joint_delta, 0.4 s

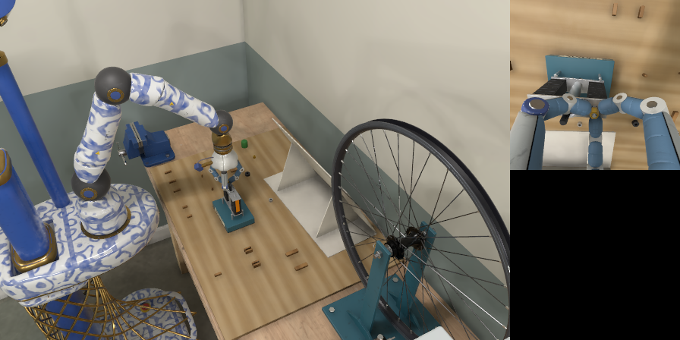R joints 17 19 10 113 -4 49 -70, 461 -62 130, -1 0 -100, 43 90 0, 12, tips 0 -14 131, 13 6 132, -12 8 132. Torso joints 582. Base. Camera 127 -1099 1140, 29 69 -66, 90 -42 -4

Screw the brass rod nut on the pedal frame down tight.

R498502497498500500511493t500503502i496499501m503497501 B500500500
